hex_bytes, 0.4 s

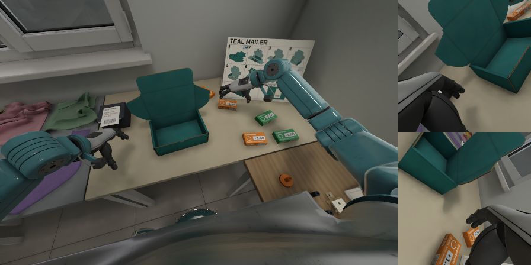R 170 438 498, 5 96 28, -96 -2 26, 96, tips 15 -19 119, 21 110 121, 4 112 121. L -282 427 213, 5 100 0, 2 0 -100, 96, tips 16 12 123, 21 -106 124, 4 -106 125. Base. Head -13 56. Camera 544, 0 83 56, 100 0 0

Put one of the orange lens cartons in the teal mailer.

74F7CA84D7E47677010007FF7F17FC8018277ED80080A7FE800800800800800800000800800800800800800800800800800800800800800
